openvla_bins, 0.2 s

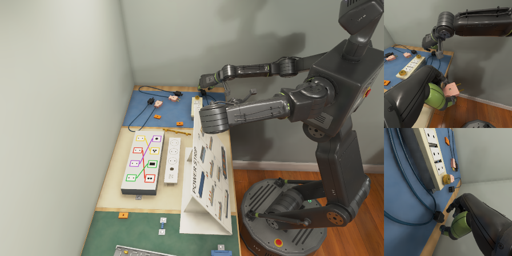R 73 -226 1560, -9 17 98, -99 9 -11, 23, tips 15 21 124, 15 73 125, 6 44 74, -10 40 66, -21 39 60. L 240 -79 1339, 49 40 78, 51 60 -62, 17, tips 16 -24 124, 15 -67 125, 7 -45 63, -10 -43 55, -22 -42 50. Base. Camera 1768, 1 -72 -70

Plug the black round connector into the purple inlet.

128 130 129 128 118 120 60 128 128 128 128 128 128 128 128 128 128 128 128 128 128 128 128 128 128 128 128 128 4 128 128 128 128 128 128 128 128 128 128 128 128 128 128 128 128 128 128
